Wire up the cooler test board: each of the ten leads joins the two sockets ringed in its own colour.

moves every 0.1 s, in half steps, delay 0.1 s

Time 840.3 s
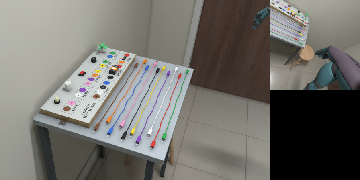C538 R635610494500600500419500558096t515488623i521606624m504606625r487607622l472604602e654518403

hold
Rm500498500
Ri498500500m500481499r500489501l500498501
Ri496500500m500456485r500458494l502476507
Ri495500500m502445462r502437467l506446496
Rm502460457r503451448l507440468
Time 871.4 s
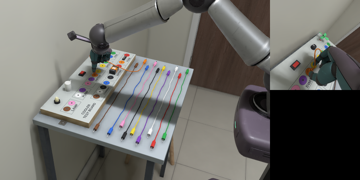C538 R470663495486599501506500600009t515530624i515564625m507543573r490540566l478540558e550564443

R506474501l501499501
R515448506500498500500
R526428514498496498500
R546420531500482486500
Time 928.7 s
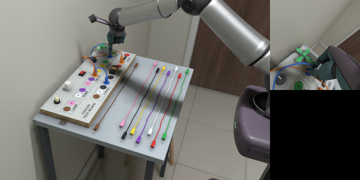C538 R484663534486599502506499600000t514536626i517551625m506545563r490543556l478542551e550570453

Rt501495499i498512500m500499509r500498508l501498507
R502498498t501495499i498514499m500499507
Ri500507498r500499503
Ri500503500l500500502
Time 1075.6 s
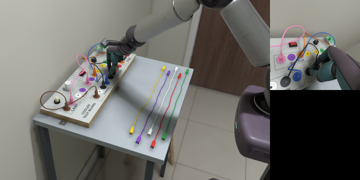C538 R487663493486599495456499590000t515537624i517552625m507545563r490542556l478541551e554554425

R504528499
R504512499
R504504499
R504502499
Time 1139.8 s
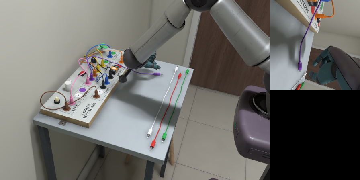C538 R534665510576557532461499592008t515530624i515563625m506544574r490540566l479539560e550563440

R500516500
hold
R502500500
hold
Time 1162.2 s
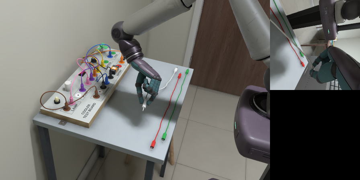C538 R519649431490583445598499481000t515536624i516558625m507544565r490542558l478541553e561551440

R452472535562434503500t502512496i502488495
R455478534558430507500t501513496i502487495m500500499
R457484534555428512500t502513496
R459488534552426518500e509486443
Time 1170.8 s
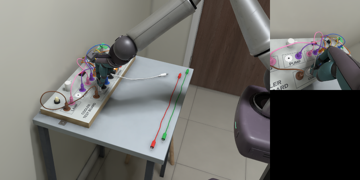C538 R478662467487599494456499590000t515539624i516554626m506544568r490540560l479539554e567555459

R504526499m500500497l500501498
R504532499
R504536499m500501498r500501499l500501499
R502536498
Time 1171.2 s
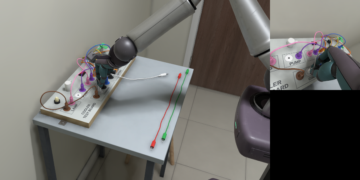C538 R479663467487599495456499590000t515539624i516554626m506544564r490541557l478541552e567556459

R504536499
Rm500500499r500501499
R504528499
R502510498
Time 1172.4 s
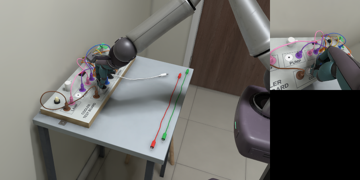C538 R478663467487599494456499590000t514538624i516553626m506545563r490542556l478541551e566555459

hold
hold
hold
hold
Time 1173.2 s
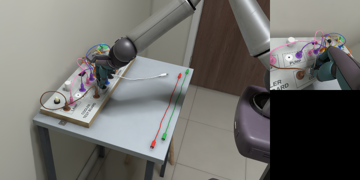C538 R478663467487599494456499590000t514538624i516553626m506545563r490542556l478541551e566555459

hold
hold
hold
hold
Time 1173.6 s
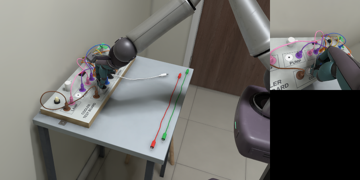C538 R478663467487599494456499590000t514538624i516553626m506545563r490542556l478541551e566555459

hold
hold
hold
hold
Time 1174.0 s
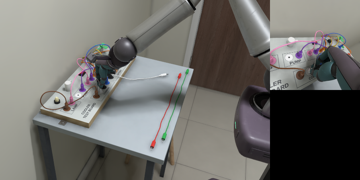C538 R478663467487599494456499590000t514538624i516553626m506545563r490542556l478541551e566555459

hold
hold
hold
hold
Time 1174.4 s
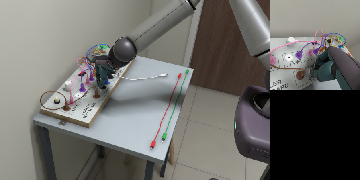C538 R478663467487599494456499590000t514538624i516553626m506545563r490542556l478541551e566555459

hold
hold
hold
hold
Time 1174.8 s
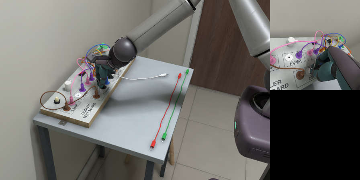C538 R478663467487599494456499590000t514538624i516553626m506545563r490542556l478541551e566555459

hold
hold
hold
hold
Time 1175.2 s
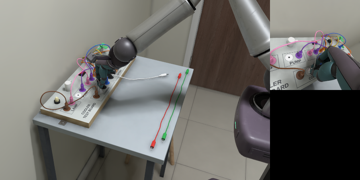C538 R478663467487599494456499590000t514538624i516553626m506545563r490542556l478541551e566555459

hold
hold
hold
hold
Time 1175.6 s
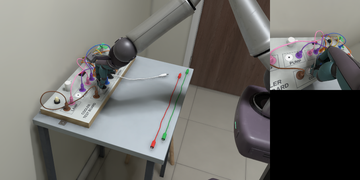C538 R478663467487599494456499590000t514538624i516553626m506545563r490542556l478541551e566555459

hold
hold
hold
hold
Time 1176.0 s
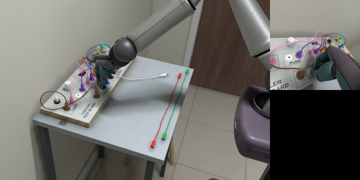C538 R478663467487599494456499590000t514538624i516553626m506545563r490542556l478541551e566555459

hold
hold
hold
hold
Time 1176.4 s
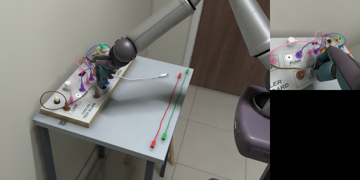C538 R478663467487599494456499590000t514538624i516553626m506545563r490542556l478541551e566555459

hold
hold
hold
hold
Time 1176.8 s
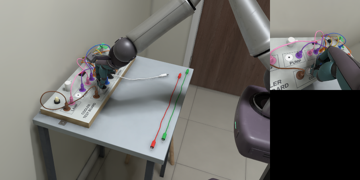C538 R478663467487599494456499590000t514538624i516553626m506545563r490542556l478541551e566555459

hold
hold
hold
hold
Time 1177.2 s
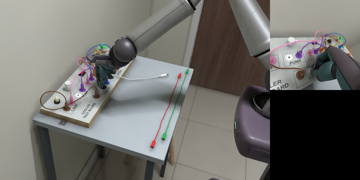C538 R478663467487599494456499590000t514538624i516553626m506545563r490542556l478541551e566555459

hold
hold
R502498500
hold
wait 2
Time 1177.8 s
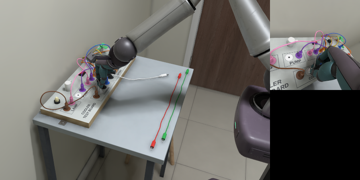C538 R478663467487599494456499590000t514538624i516553626m506545563r490542556l478541551e567555459

hold
Rt502512497i502489496m500500501r499501500
Rt502504498i501497498m500500502r500500503l500500502
Rt501495499i499506499m500500506r500498508l501497505
Rt501492500i499509500m500499506r500499506l501498504
Rt500492500i498510500r500499503l500499503
Rt500495500i499506500m500500502r500500502l500500502
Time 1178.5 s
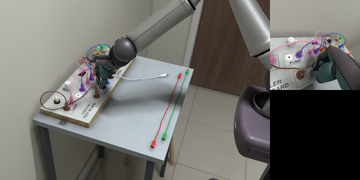C538 R478663467487599494456500590002t515534624i516558625m506545568r490541562l479539555e567555459

Rt500499500i500502500m500500502r500500502
Rm500500502r500500502l501500502
R502492500m500500502r500500502
R504482501m500500502l500500502
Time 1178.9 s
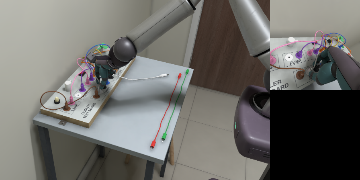C538 R478663467487599494456500590009t515530624i515564626m506544571r490541565l479539558e567555459

R506460501i500499500
R506438501m500500502l500500501
R506420501498500500500
R506410503m500499501e543466496
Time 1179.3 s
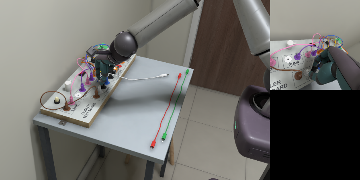C538 R479657467487599494456500590008t515530624i515563626m507544574r490541566l478539560e569553458

R506422501
R504450503
R504476501
hold
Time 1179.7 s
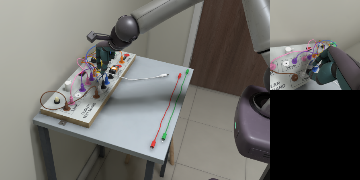C538 R479646468487599494456500590008t515530624i516563626m507543574r490541566l478539560e575548457

hold
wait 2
R506506503500500498500
R513518508503500492500
R528538518506500485500e483508493
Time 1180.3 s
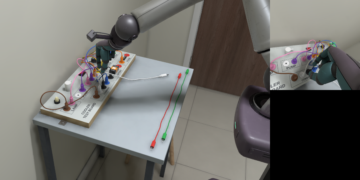C538 R480645468488599493456500590008t515530624i516563626m507543574r490541566l478539560e576547457

R546560529512500475500e472510486
R567578542515500464500e463512478
R585590553519500456500e455516473
R602592564524498449500e450520466
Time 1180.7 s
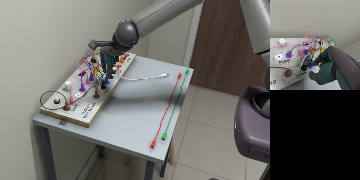C538 R486653472499600499456501590008t515530624i516563626m507543574r490541566l478539560e572549456

R619588572527498443500e447524460
R630576578529500440500e444526453
R635556583529502438500e443528449
R633534584531502438500e443528445
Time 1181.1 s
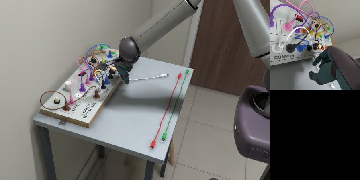C538 R505668484529595512455502589008t515530624i516563626m507543574r490541566l478539560e564552450

R629512582531502440500e448526442
R618492576529502444500e452526442
R605478568527504451500e460524445
R589470558524504459500e467522451
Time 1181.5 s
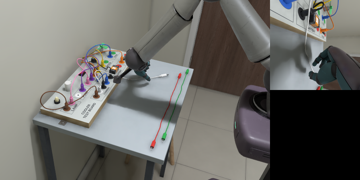C538 R527671498559577526457502590008t515530624i516563626m507543574r490541566l478539560e556556441

R570468545521504467500e474520460
R550470534516504476500e480514469
R531478521509502483500e487510480
hold
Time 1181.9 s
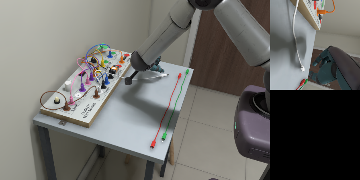C538 R540666506573559533459499591008t515530624i516563626m507543574r490541566l478539560e552559433

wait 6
R502500500
hold
hold
R502508498502500502500
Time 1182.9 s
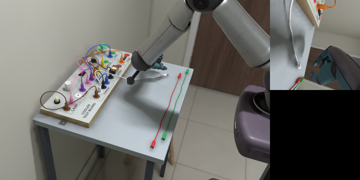C538 R541665508576556534460499591008t515530624i516563626m507543574r490541566l478539560e551559432

R502516498
R502532498
R502540500
R502534500
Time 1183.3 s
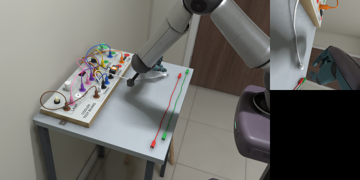C538 R541668507575556534460498591008t515530624i516563626m507543574r490541566l478539560e550561432

hold
hold
hold
hold
R502502500
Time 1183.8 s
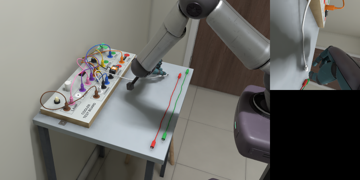C538 R541671507575556534460498591008t515530624i516563626m507543574r490541566l478539560e547564432

R504506501500502500500
R504510499
R506512499
R504514499
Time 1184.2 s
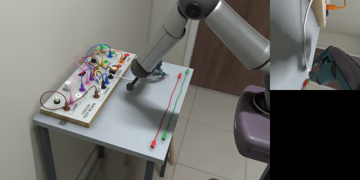C538 R542672507575556534460498592008t515530624i516563626m507543574r490541566l478539560e547565432

R504514501
R502514500
R502514500
R502514500
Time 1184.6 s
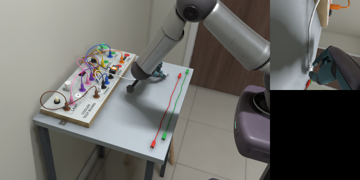C538 R542674507576556534460498592008t515530624i516563626m507543574r490541566l478539560e546567432

R502514500
hold
hold
R502498500
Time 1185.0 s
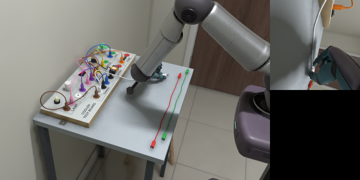C538 R542676507576556534460498592007t514530624i515563625m507543574r490541566l478539560e545568433

hold
hold
Rt502500500i500501500
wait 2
R502500500t501505500i500495500
hold
Rt500505500i500494500
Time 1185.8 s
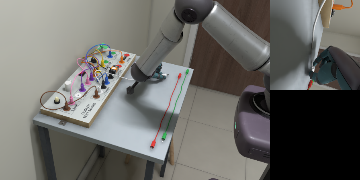C538 R542676507576556534460498592005t515532624i515561626m507543574r490541566l478539560e545568433

Rt501505500i501494500
Rt501500500i501496500
Rt501505498i501493497m500500499r500500499l500500499
Rt501511496i502489495m500500497r500500497l501500497
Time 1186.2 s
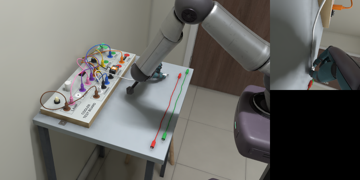C538 R542676507576556534460498592001t515534625i516558626m507543574r490541566l478539560e545568433

Rt502516495i503486494
Rt501510497i501491497m500500497r500500497l501501497
Rt501508498i501492498m500500497r500500497l501500498
R502500500t501509497i501491497m500500497l500500498
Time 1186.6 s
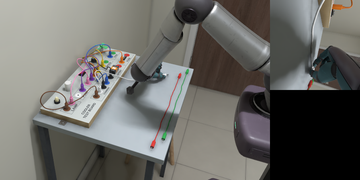C538 R542676507576556534460498592000t515536624i516557625m507543571r490541562l479540556e545568433

Rt501508497i501492497m500500497r500500497l500500498
Rt501509497i501491497m500500497l500500498
Rt501506498i501494498m500500497r500501497l500501498
R502496500m500500497
R502482500m500501498l500501499
